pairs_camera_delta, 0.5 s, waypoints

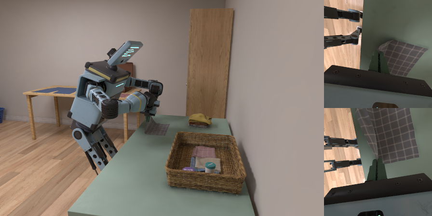R -103 86 1697, -7 74 67, 97 20 -12, 2. L -92 51 1922, -17 97 19, 97 20 -14, 2. Base. Camera 622, 1 -97 -25

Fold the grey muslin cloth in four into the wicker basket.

R: position x=+30 y=+22 z=+1 rotation rx=+0.8 ry=-1.4 rz=+3.8 grip=-2 | L: position x=+25 y=+15 z=+0 rotation rx=+0.8 ry=-1.5 rz=+3.5 grip=+3 | base forward=+0 left=+0 turn_left=+0.0
